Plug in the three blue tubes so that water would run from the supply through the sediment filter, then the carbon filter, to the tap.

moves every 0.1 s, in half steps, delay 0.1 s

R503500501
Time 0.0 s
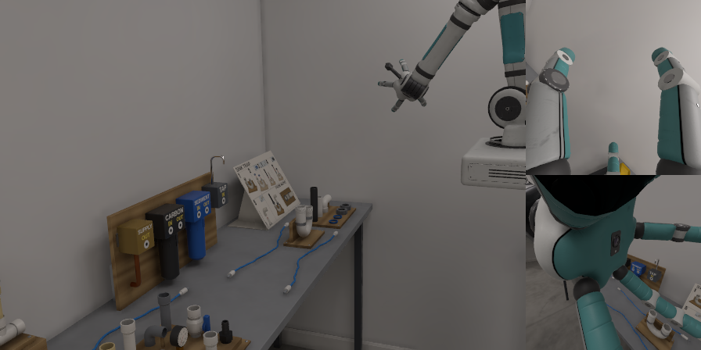C512 R628529729516507598597515483158t500410647i585472647m553573647r447573647l415472647e668449619

B503502501
B509508503
B518515505
B528522507
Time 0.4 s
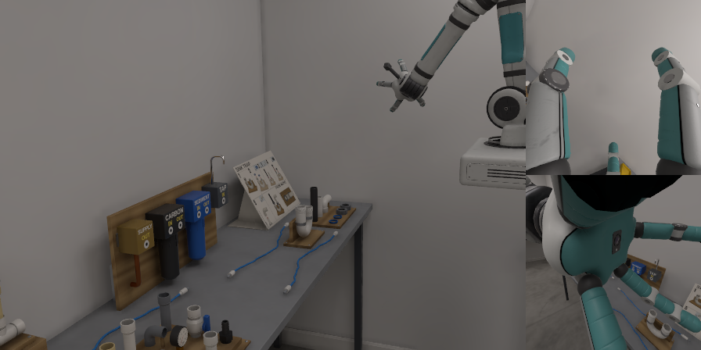C512 R624529728515507599598515484158t500410647i585472647m553573647r447573647l415472647e662449618

R489500498 B536529510
B541534512
B545537513
B547539514
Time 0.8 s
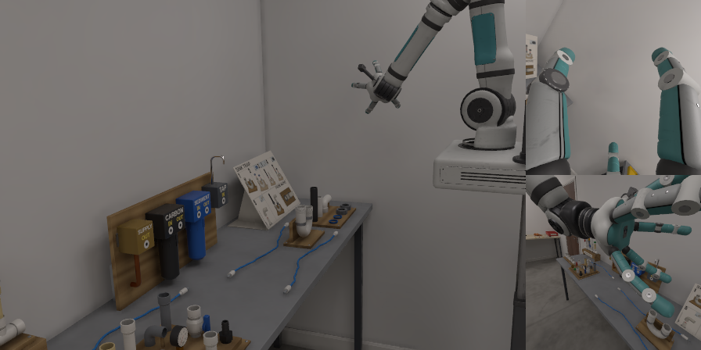C512 R595529721512507599598515487158t500410647i585472647m553573647r447573647l415472647e639449614

B548540514
B547539514
B544537513
B540533511
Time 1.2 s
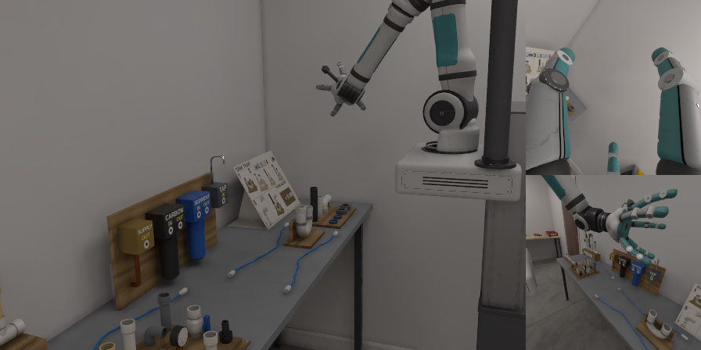C512 R563529712508507599599515491158t500410647i585472647m553573647r447573647l415472647e612449607

B534527510
B526521508
B518515505
B509508502
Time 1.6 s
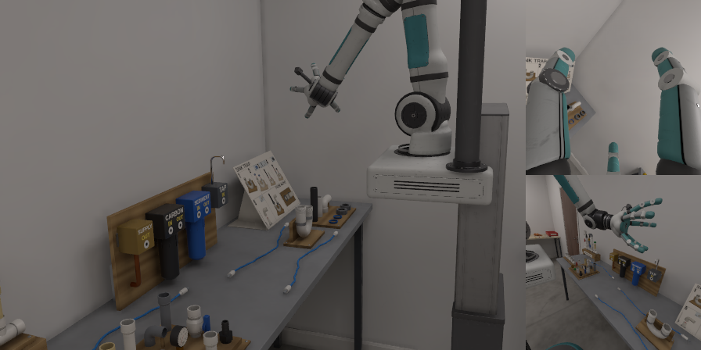C512 R545529706505507600599515494158t500410647i585472647m553573647r447573647l415472647e597449602

hold
hold
hold
hold
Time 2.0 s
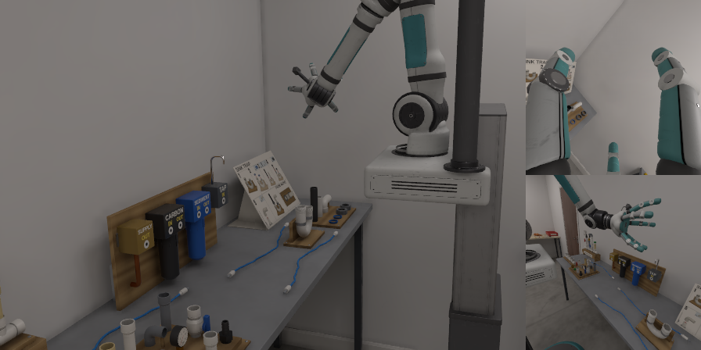C512 R545529706505507600599515494158t500410647i585472647m553573647r447573647l415472647e596449602

hold
hold
hold
hold
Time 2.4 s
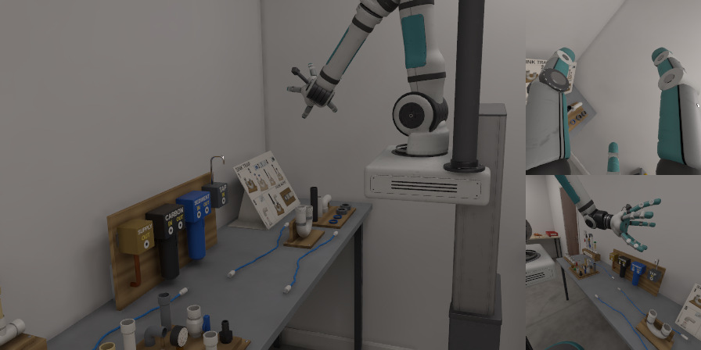C512 R544529706505507600599515494158t500410647i585472647m553573647r447573647l415472647e596449602

R494508496497502508500t500502500i498501500m499498500r501498500l502501500
R482518491493504517500t500505500i495502500m497496500r503496500l505502500
R463536485485506528500t500508500i492503500m495493500r505493500l508503500
R449552479478510540500t500510500i491503500m494492500r506492500l509503500
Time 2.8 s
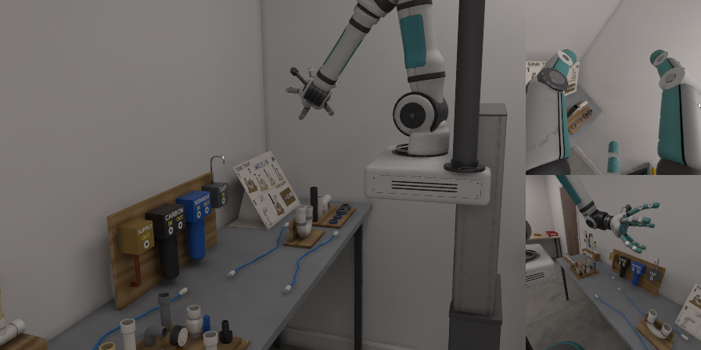C512 R540533704507514599596527490153t500415647i580474647m550568647r450568647l420474647e593450604

R442568473475518548500t500510500i490503500m494492500r506492500l510503500
R439578472472524552500t500507500i490503500m494492500r506492500l510503500
R440584474472528552500t500506500i490503500m494491500r506491500l510503500
R444584477474532551500t500505500i490503500m494491500r506491500l510503500
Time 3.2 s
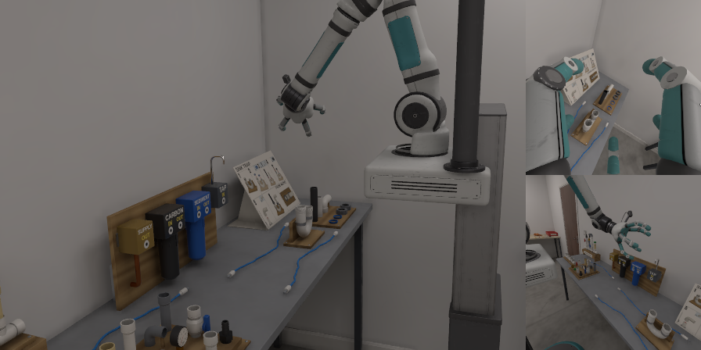C512 R527551698514537592575557466129t500426647i568478647m542558647r458558647l432478647e579453609

R448582477475536548500t500506500i490503500m494491500r506491500l510503500
R451580478479540547500t500507500i490503500m493491500r507491500l510503500
R452580479479542544500t500508500i489503500m493491500r507491500l511503500
R454580480479544544500t500508500i489504500m493491500r507491500l511504500
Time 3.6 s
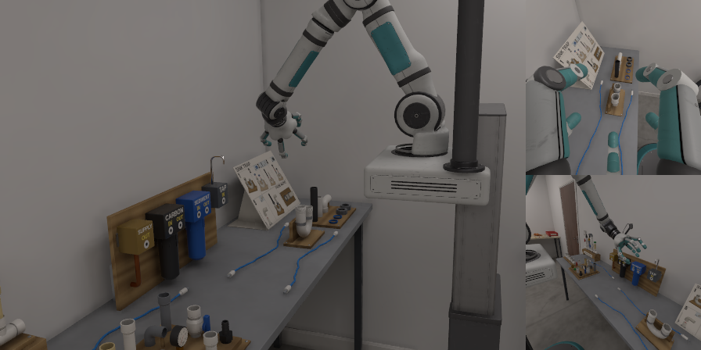C512 R515570692523558578537569438105t500435647i556482647m534547647r466547647l444482647e564460615

R457578481481546543500t500509500i489504500m493491500r507491500l511504500
R457576481482546540500t500509500i489504500m493491500r507491500l511504500
R458576483484548539500t500509500i489504500m493491500r507491500l511504500
R461576484486550538500t500509500i489504500m493490500r507490500l511504500
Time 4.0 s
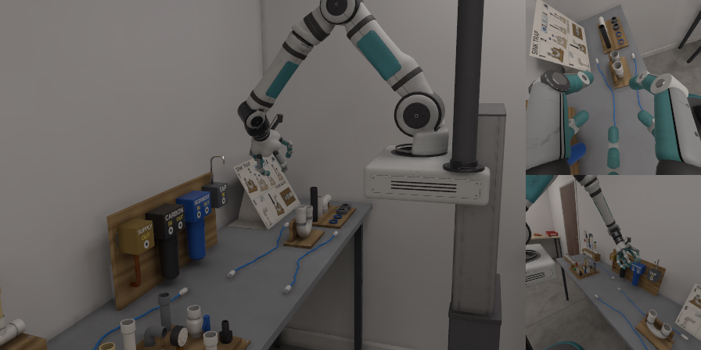C512 R506586688528573563495566425083t500445647i544486647m527538647r473538647l456486647e554466619

R462574483487552536500t500510500i489503500m493490500r507490500l511503500
R462572483486554534500t500510500i489503500m493490500r507490500l511503500
R463572485485554532500t500511499i489503499l511503499
R463572485487554531500t500511499i494502499m496495499r504495499l506502499
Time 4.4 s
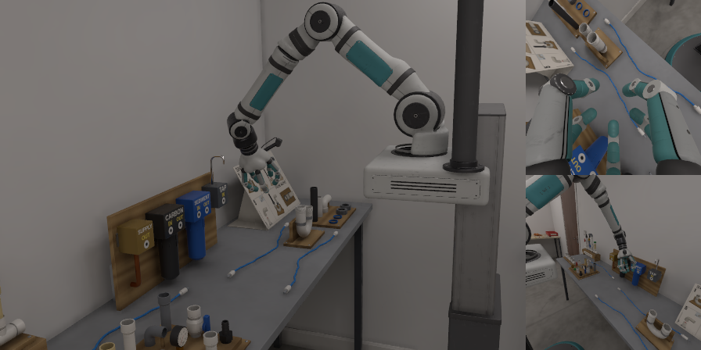C512 R496604683528586543448551431056t500457647i531490647m519526647r481526647l469490647e545476625

R463570485487556529500t500511500i495502500m497496500r503496500l505502500
R466568486487558527500t500511500m498497500r502497500
R466568486487558527500t500504499i492503497m495492497r505493497l508503497
R468568485487558524500t500519490i472509483m483476483r517476483l528509483
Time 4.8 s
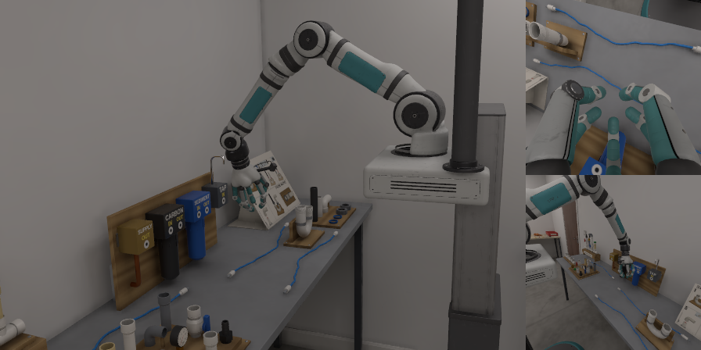C512 R486622679522595520411528464037t500471646i524492646m515520647r485521646l476492646e536490632

R468566485487558522500t500502500i501500500m501501500r499501500l499500500
R468564485486560521500t500506498i494502497m496495497r504495497l506502497
R469562487486560521500t500493505i514496507m509512507r491512507l486496507
R469560487487560518500t500496503r494508504
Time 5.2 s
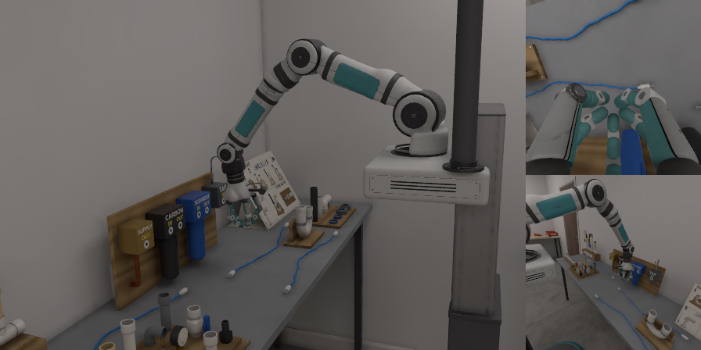C512 R478637675512599502401512506021t500478644i515495642m510513643r490513643l485495642e532502638

R470556486486562516500m506508504
R472552485485560514500
R474544488486556512500
R479536490487550511500
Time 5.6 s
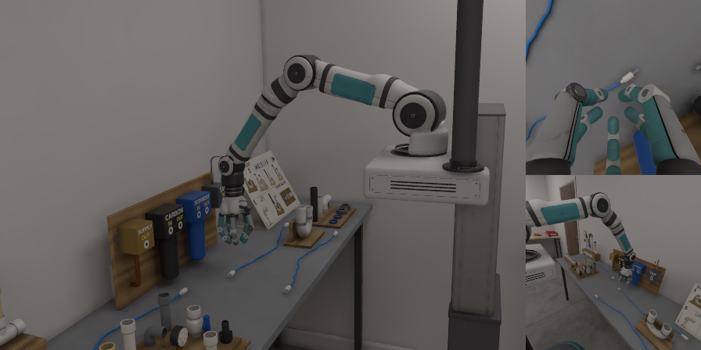C512 R471650672500599488413506550037t500474647i524492646m515521646r485521646l476492646e530512642

R487522493490538507500
R493512495494522505500
R496502497497510504500
hold
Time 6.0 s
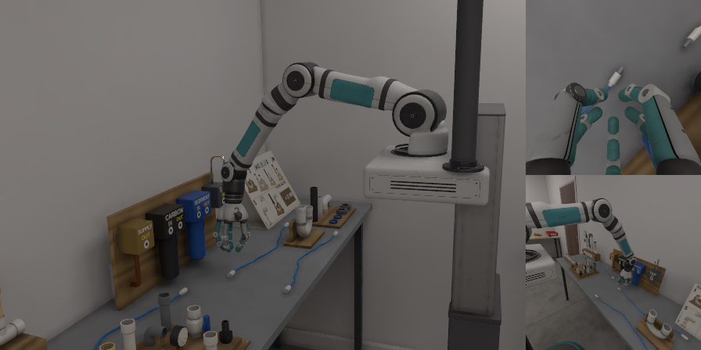C512 R468653670493598484425505566037t500474647i524492646m515521646r485521646l476492646e530515644

hold
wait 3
R504498500
R504496500
hold
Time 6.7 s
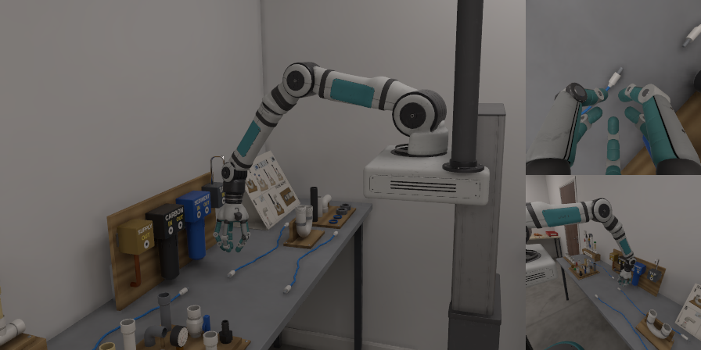C512 R468653670493598484425505566037t500474647i524492646m515521646r485521646l476492646e530515644

hold
hold
R503508496
R502520490
R500538482
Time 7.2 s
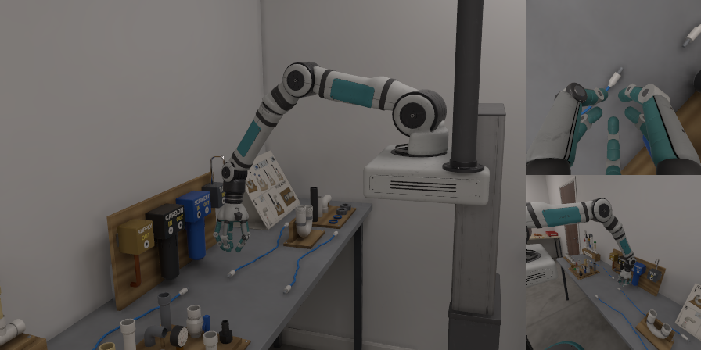C512 R469654670493598484425505566037t500474647i524492646m515521646r485521646l476492646e530516643

R499552476500498500500
R499556476
R500550482
R501538488
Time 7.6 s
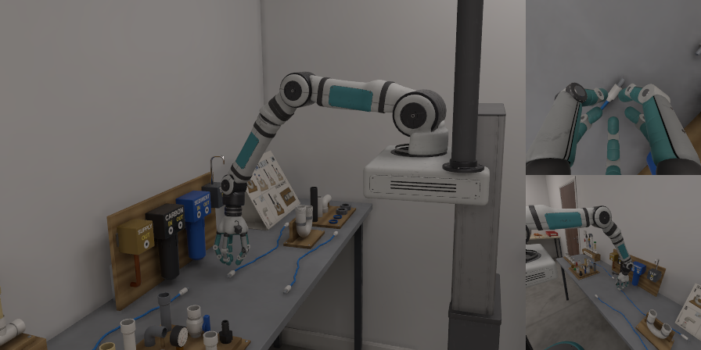C512 R468666665493598484424506565037t500474647i524492646m515521646r485521646l476492646e527525642

R501524493
R501512497
R502506499
R502504499
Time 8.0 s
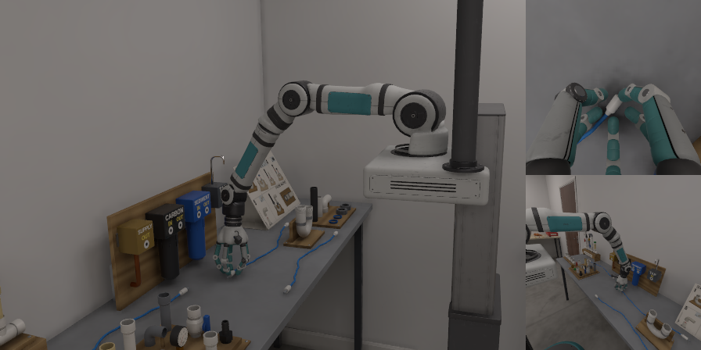C512 R467671664493598484424506565037t500474647i525492646m515521646r485521646l476492646e526529642

R503504501
R503506501
R503506501
hold
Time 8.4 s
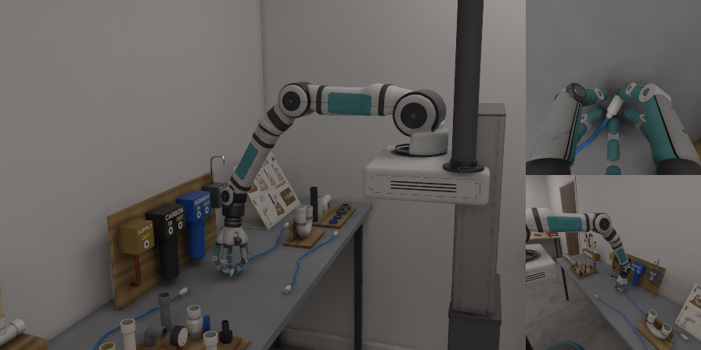C512 R467672664493598484424505565037t500474647i526492646m515521646r485521646l476492646e526530642

hold
Rt500502499m499499500r501499500l501500500
Rt500506499i496502500m497496500r503496500l504501500
Rt500505500
Rt500504500m497496500r503496500l504501500
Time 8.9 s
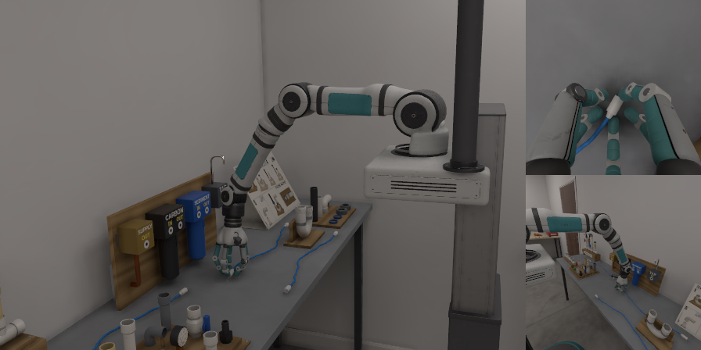C512 R467672664493598483424505565031t500477646i525491646m514519647r486519647l478493646e526530642

Rt500504500i496502500m497496500r503496500l504502500
Rt500504500i500501500m497496500r503496500l504502500
Rt500504500m497496500r503496500l504502500
Rt500504500m497496500r500499500l505501500
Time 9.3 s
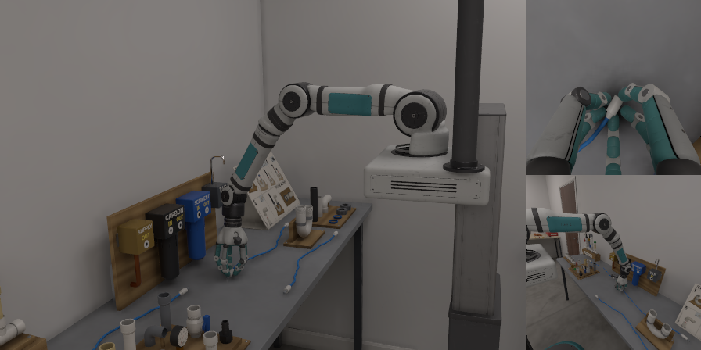C512 R467672664493598483424505565021t500482646i525492647m511515647r489515647l482494647e526530642

Rt500504500i500501500m497496500l505501500
Rt500504500i500501500m496495499l500500499
Rt500501499i498501499m498497498r502497498l503501498
Rt500504497i492503497m495493495r505493496l508503495
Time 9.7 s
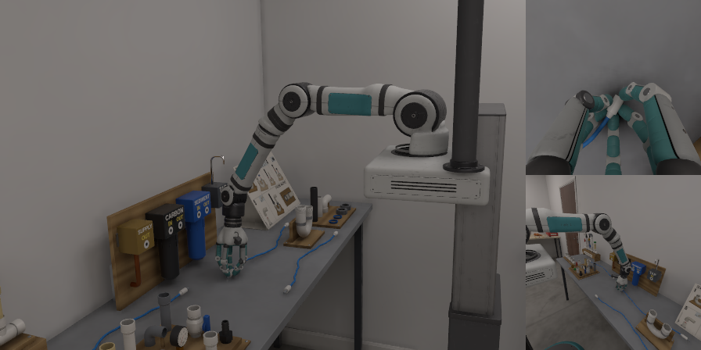C512 R467672664493598483424505565017t500485647i526491646m509512648r489515647l484495647e526530642

Rt500508495i487504495m492489492r508489493l514505493
Rt500509495i486505494m491488491r508489493l515505492
Rr508489492
Rr508489493
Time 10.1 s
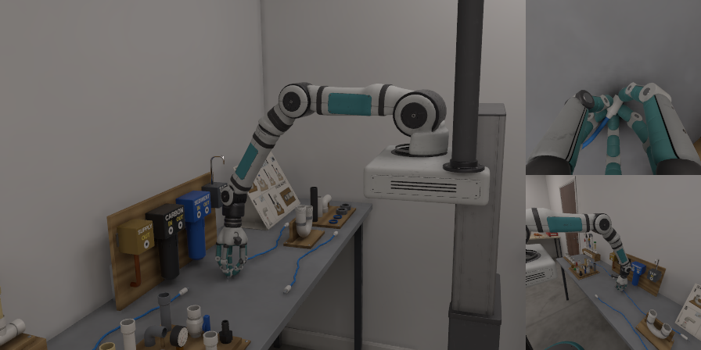C512 R467672664493598483424505565014t500486646i524492645m508511647r490513646l485495646e526530642

hold
R504494500
R504480500
R504460498
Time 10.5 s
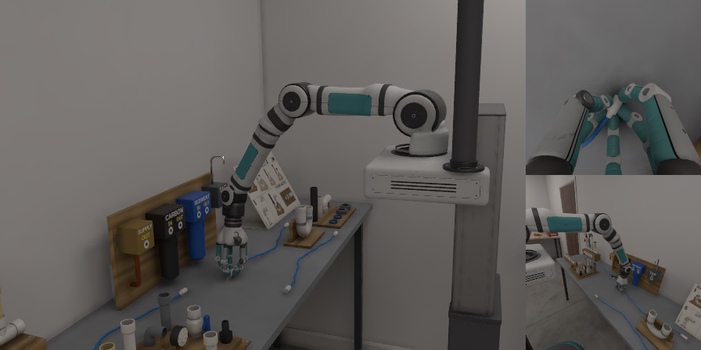C512 R467671664493598483424506565012t500486646i522492644m507512646r492513645l486495646e526528642

R502444499t500505497i495502498m495492495r504493496l508504495
R503450501
R504468500
R504484498
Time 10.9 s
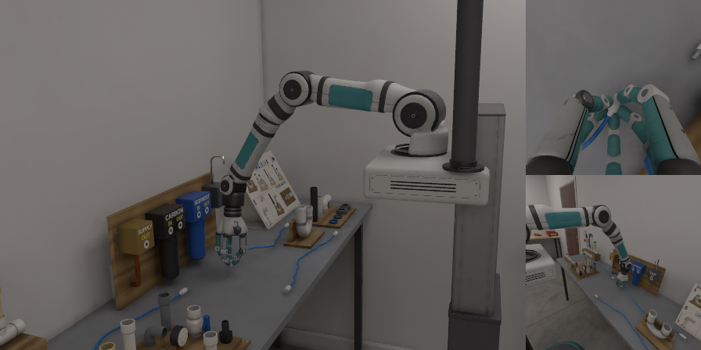C512 R468661664493598484424505565012t500486646i522492645m507511646r492512645l486494646e527519641

R500494500
hold
hold
hold
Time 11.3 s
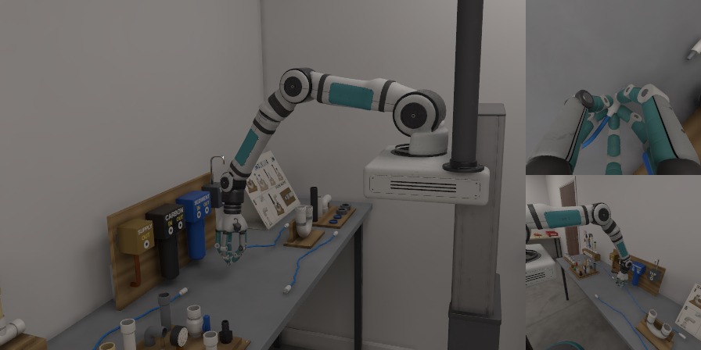C512 R467660664493598484424506565012t500486646i522492645m507511646r492512645l486494646e527519641

R506484499500502500500t500508495i490504495m493488492r506490493l513506492
R508468498501506502500t500518489i477508486m485477481r514479482l526510481
R513446494502514504500t500528479i464512472m478468465r522469467l537514465
R516426487503524505500t500530477i462513468m476466461r523467464l539514462
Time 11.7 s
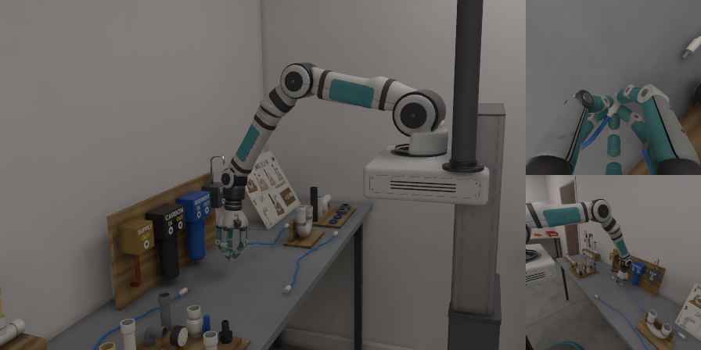C512 R469654663491598485428504569010t500487645i522492645m507511645r493512644l488495645e529512640

R516408483504532507500i462513467l538514462
R516400479505538511500
R515400472507544514500
R511402468506550517500
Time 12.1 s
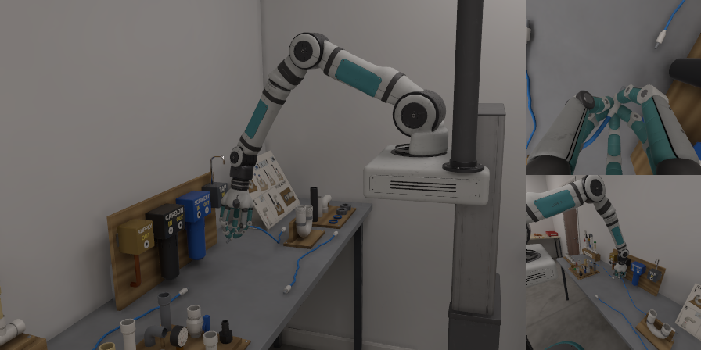C512 R471635659481598492447497585010t500488645i522492645m507510645r494511644l488495645e535495636

R504410462505554520500t500532472i458514460m474463453r524465457l541515455
R496422462503554523500t500535468i455515453m473461446r525462450l544516448
R488440463502554526500t500537463i453516446m472460438r526461442l545517440
R484456468500552527500
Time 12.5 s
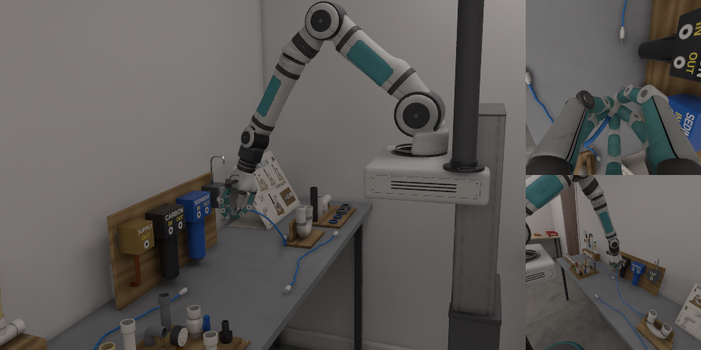C512 R470615650463592509493487599009t500488644i522492645m507510645r494511644l488495645e546473622

R487476478498536519500r526461443
R493490490500520509500l545516441
R495498498500512504500t500534470i455515454m473462448r525463452l543515450
R497500499500510504500t500530476i459514463m475464457r522466461l539514459
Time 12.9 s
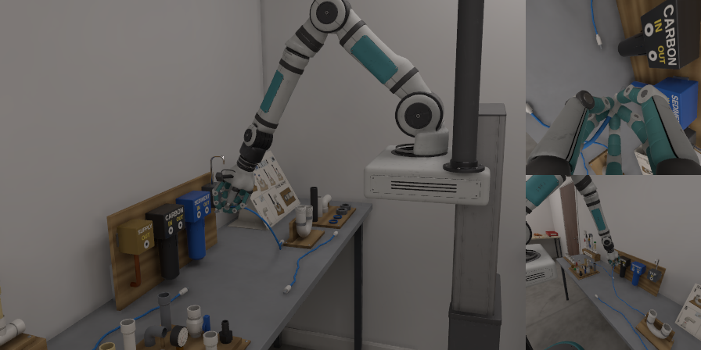C512 R467612647456588517514488598009t500488644i522493645m507511645r494511644l489495644e547471618

R497498495499508507500t500528478i461513466m476466461r521468465l537514463
R495498494497508508500
R495498494497510508500
R496500497497510508500
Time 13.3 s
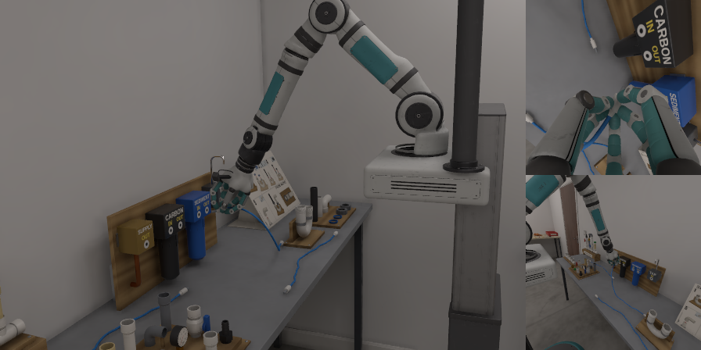C512 R465612646454586520522490597009t500488644i522492646m507511645r494511644l488495645e546472616

R496498497499510507500
R496498496499510507500
R481512494497522513500
R455532496494538523500
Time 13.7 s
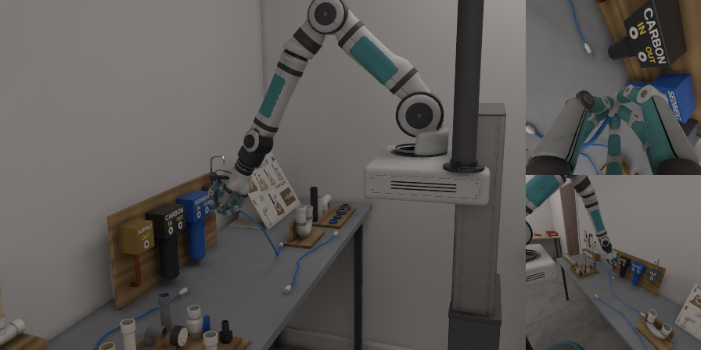C512 R462613645450583524534493594009t500488644i522492646m507511645r494511644l488495645e544473615

R444550499496542527500
R445558505496536522500t500530475i459514463m475465457r522466461l539514459
R458550510496524515500t500533471i456515456m473462450r524464454l542515452
R477532512498514510500t500536466i454516449m472460442r525462447l544516445
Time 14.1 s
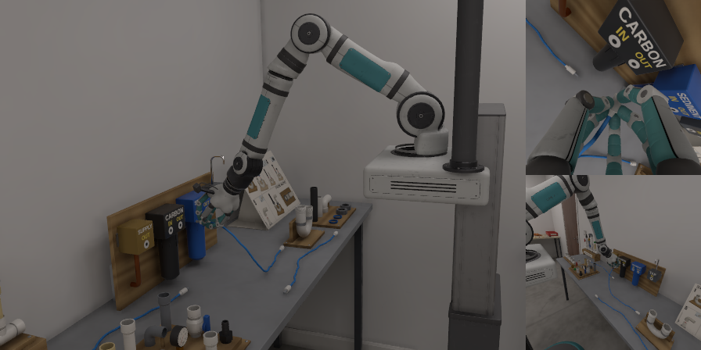C512 R450625646445576535557504582009t500488644i522492646m507510645r494511644l489495644e531487614

R492514506499506507500t500537463i453516445m472460438r526461443l545517441
R499504503t500535467i454515450m472461443r525462448l544516446
Rt500532473i457514458m474463453r523465457l541515455
Rt500528478i462513466m476466461r521468465l537514463
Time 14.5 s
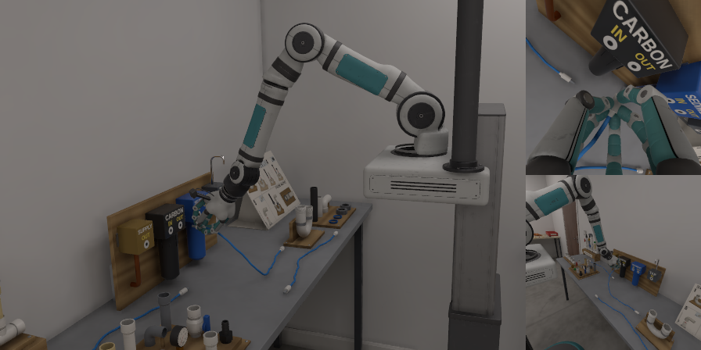C512 R448627647444574536559506580009t500488644i521493646m507511645r494511644l489495644e529490614

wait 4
R504498503
hold
hold
hold
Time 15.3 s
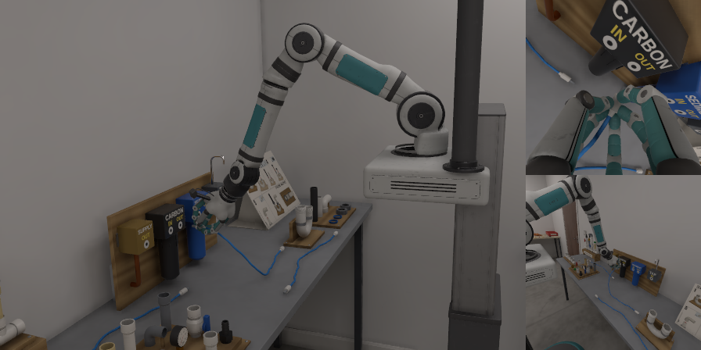C512 R448627647444574536559506580009t500488644i522492646m507511645r494511644l488495645e530490614

R495498503t500524482i466511473m479470469r518472472l533512471
R484496508499502498500t500519487i473509481m483475477r514477480l527510479
R470496513498502496500t500516490i477508485m485478482r512480484l523509483
R462496517500502496500t500514492i480507487m487481485r510483487l520508486
